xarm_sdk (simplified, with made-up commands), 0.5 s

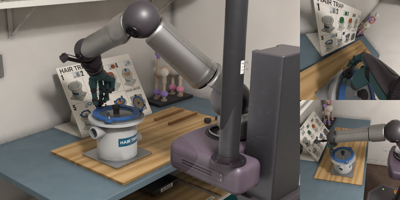R 579 93 198, -1 0 -100, 46 -89 0, 36, tips 15 21 124, 23 72 125, 6 72 125, -10 40 63, -22 39 57. Base. Camera -713 1014 685, 71 -64 -29, -67 -74 0
arm.set_servo_cartesian([579.3, 93.0, 198.2, -179.9, 0.4, 27.6])
arm.set_gripper_position(316)
arm.move_thumb(15.5, 21.5, 124.2)
arm.move_index(23.4, 71.9, 125.2)
arm.move_middle(6.3, 72.3, 125.4)
arm.move_ring(-9.6, 40.0, 62.5)
arm.move_little(-21.7, 39.2, 57.4)
base.move(0.0, 0.0, 0.0)

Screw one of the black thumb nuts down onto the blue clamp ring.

arm.set_servo_cartesian([578.8, 94.9, 196.8, -179.8, 0.6, 86.0])
arm.move_thumb(15.5, 21.6, 124.2)
arm.move_index(23.4, 72.2, 125.0)
arm.move_middle(6.3, 72.1, 125.5)
arm.move_ring(-9.6, 40.0, 65.9)
arm.move_little(-20.7, 39.2, 59.5)
base.move(0.0, 0.1, 0.0)
